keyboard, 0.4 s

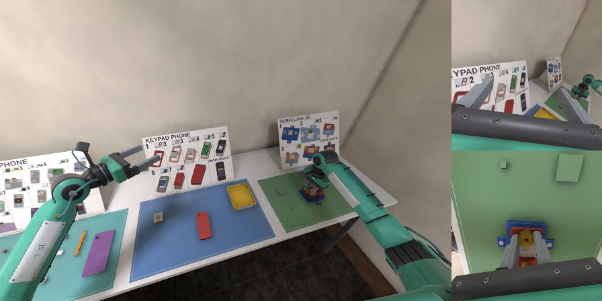R 411 658 503, 1 100 0, -49 0 87, 24. L -270 357 429, 63 7 77, 78 -14 -62, 110. Base. Camera 1524, 0 63 78, 100 0 0

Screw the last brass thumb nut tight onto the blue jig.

R> a2 s3 e51 l1 x4
